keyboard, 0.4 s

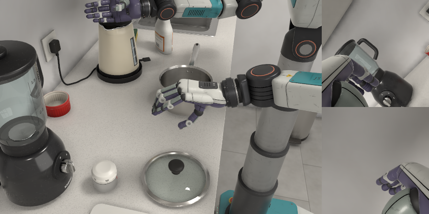R -182 352 935, -57 -17 -81, -82 18 54, 93, tips 15 -10 122, 21 103 119, 4 105 123, -13 105 119, -28 102 98. L 25 463 554, -59 80 -8, 80 57 -18, 60, tips 15 -10 122, 21 -85 123, 4 -85 123, -12 -85 120, -28 -86 105. Camera 1564, 1 62 78, 100 -1 0

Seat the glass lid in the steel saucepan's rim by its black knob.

L> d30 f50 s12 k21 e15 l13
